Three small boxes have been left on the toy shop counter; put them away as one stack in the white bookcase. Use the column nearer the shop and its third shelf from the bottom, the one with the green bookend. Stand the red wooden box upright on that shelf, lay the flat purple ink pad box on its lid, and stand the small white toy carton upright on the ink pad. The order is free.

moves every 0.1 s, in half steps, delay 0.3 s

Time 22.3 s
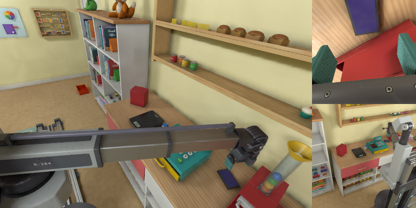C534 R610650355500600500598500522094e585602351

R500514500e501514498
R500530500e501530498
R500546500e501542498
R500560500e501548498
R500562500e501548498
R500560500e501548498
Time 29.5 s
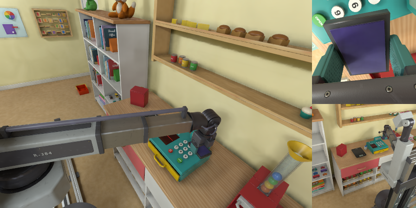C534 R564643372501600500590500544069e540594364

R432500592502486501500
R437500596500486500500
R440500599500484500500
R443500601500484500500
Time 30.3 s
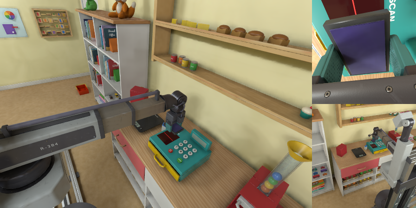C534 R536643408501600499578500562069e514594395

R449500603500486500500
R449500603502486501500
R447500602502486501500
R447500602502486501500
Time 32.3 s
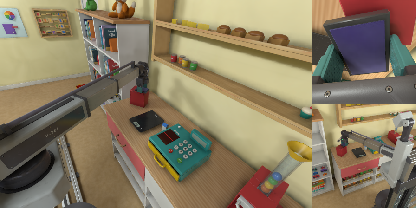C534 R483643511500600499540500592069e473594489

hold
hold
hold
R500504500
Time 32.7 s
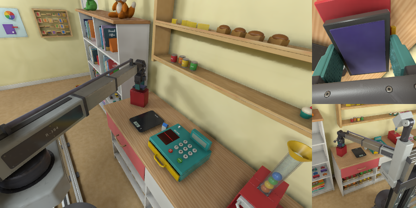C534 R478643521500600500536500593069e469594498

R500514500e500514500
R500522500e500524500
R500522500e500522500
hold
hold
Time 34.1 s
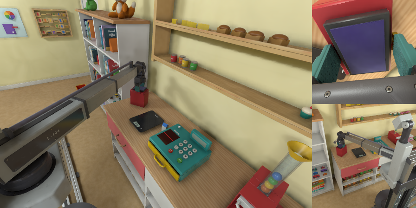C534 R478647521500600500536500593087e469598498

R486500507
R470500514
R448500521
R430500527
R412500533
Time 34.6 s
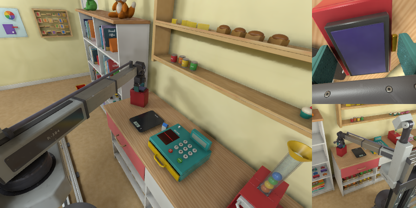C534 R477647521500600500536500593094e469598498

R404500526500496500500
R418500485500486500500
R442500438500474500500
R475500403500466500500
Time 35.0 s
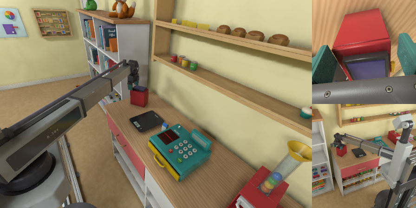C534 R462647527500600500536500593094e457598503

R497500392500468500500
R524502392500478500500
R547500395
R562500406499500502500
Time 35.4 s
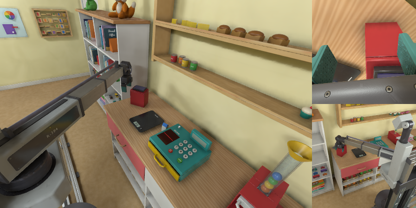C534 R452647517501600500521500598094e445598493

R572500412499506502500
R578502417500510500500
R583502418500512500469
R584500422498514499500
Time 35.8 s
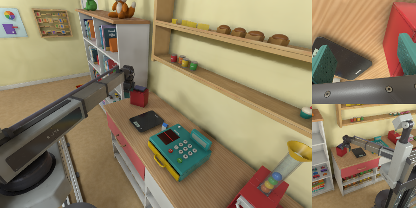C534 R461647494500600500512500599094e451598472

R586498423498518499500
R586500426498518499500
R589500429500518500500
R591500430500520500500
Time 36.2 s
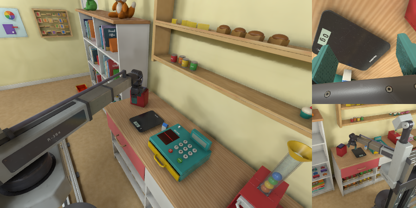C534 R476647480500600501519499598090e465598457

R591500430500522500500
R591500430498522499500
R592500432498522499500
R594500433498522499500
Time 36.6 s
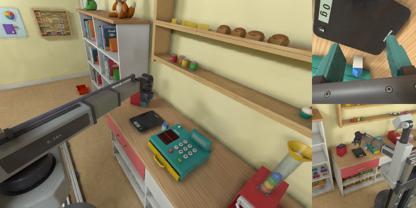C534 R496647463500600501534499594063e480598444

R591500436500520500500
R583500439500520500500
R572500446498518499500
R555500460498512499500
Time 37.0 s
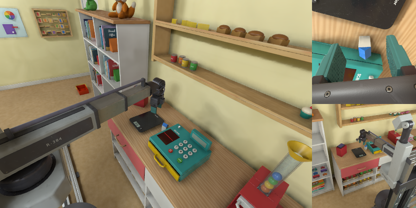C534 R515647449500600500548500588063e496598432

R539500473498508499500
R520500486
R507500495500502500500
hold
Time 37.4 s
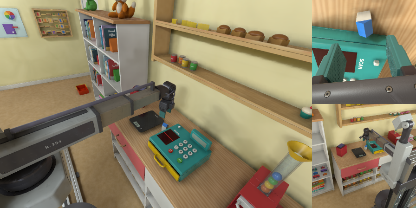C534 R527647440500600500557500582063e509598423

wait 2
R500510500e498510499
R500526500e498526499
R500544500e500540500
R500556500e500546500
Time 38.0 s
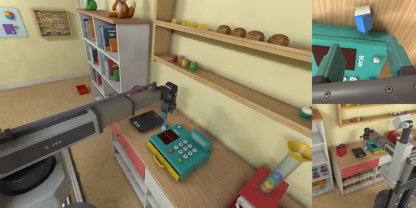C534 R530647438500600500558500581063e511598422

R500560500e500548500
R500560500e500548500
R500552500e500548500
R500538500e500538500
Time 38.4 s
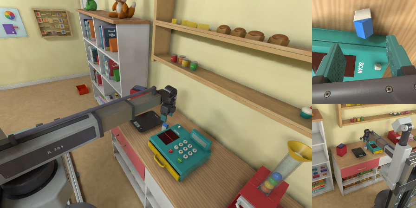C534 R530654438500600500558500581063e511605422

hold
hold
hold
R500502500
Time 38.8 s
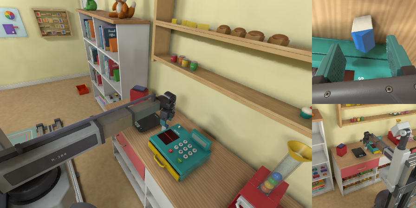C534 R530664438500600500558500581063e511615422

R500516500e500516500
R500534500e500534500
R500548500e500544500
R500552500e500548500
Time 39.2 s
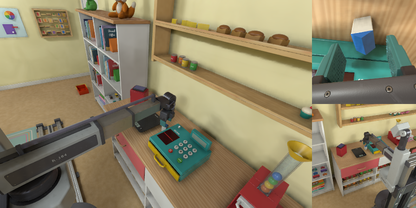C534 R530664438500600500558500581063e511615422

R500548500e500548500
R500534500e499534502
hold
hold
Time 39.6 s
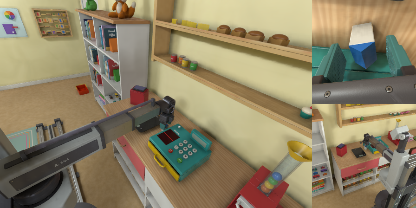C534 R530672438500600500558500581063e511623422

hold
hold
R500500500500500500469
hold
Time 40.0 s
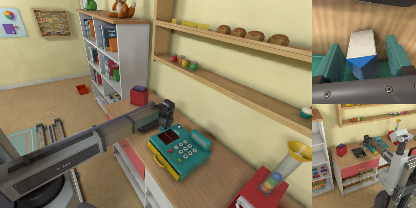C534 R530677438500600500558500581063e511628422

hold
hold
hold
hold
hold
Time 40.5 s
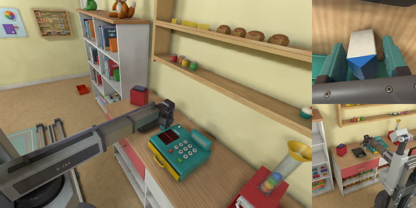C534 R530676438500600500558500581054e511628422

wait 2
R500492500e500492500
R500480500e500480500
R500466500e500466500
R500454500e500458500
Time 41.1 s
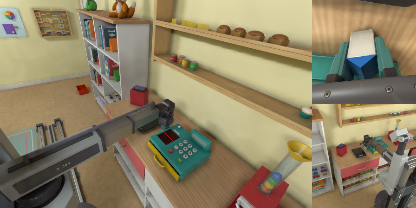C534 R530676438500600500558500581034e511628422

R500444500e500452500
R500438500e500452500
R500440500e500452500
R500438500e500452500
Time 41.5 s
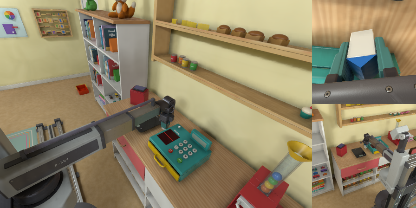C534 R530669438500600500558500581034e511622422

R500440500e500452500
R500438500e500452500
R500440500e500452500
R500440500e500454500
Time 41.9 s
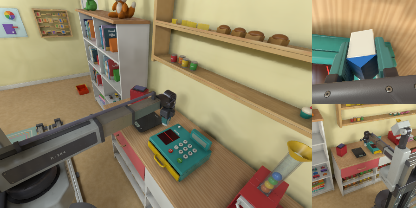C534 R530660438500600500558500581034e511612422

R500438500e500452500
R500440500e500452500
R500438500e500452500
R500440500e500452500
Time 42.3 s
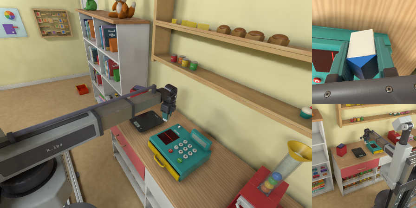C534 R530649438500600500558500581034e511602422

R500444500e500452500
R500452500e500452500
R500466500e500466500
hold
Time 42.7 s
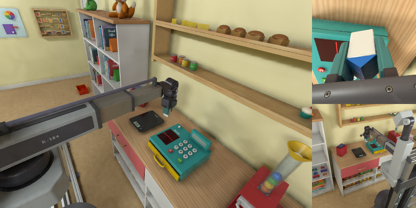C534 R530639438500600500558500581034e511592422

hold
hold
B500503500
B500512500
